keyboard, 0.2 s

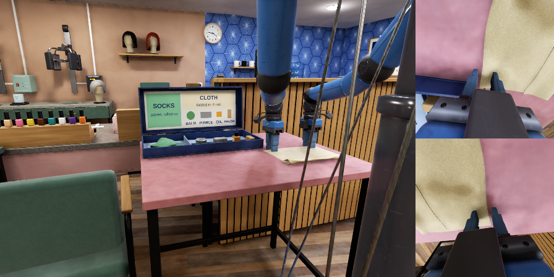R 472 296 1056, 1 100 -4, -29 5 96, 32. L 284 296 1002, 1 100 -4, 29 -5 -96, 32. Base. Camera 309, 0 25 97, 100 0 0

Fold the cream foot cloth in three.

R> d2 s4 x32 L> d1 s4 x32
